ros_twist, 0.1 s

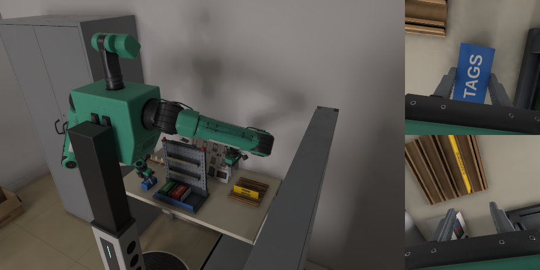R 511 -350 186, 5 -2 -100, -99 12 -5, 59. L 344 189 45, 26 -1 -97, -5 -100 0, 54. Base. Camera -706 -856 1149, 76 44 -48, 49 -87 -4

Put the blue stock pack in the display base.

right_twist: {linear: {x: 0.000, y: 0.000, z: 0.000}, angular: {x: 0.00, y: 0.00, z: 0.00}}
right_gripper: {position: 0.059}
left_twist: {linear: {x: -0.004, y: -0.001, z: 0.067}, angular: {x: 0.00, y: 0.00, z: 0.00}}
left_gripper: {position: 0.052}
cmd_vel: {linear: {x: 0.000, y: 0.000}, angular: {z: 0.00}}
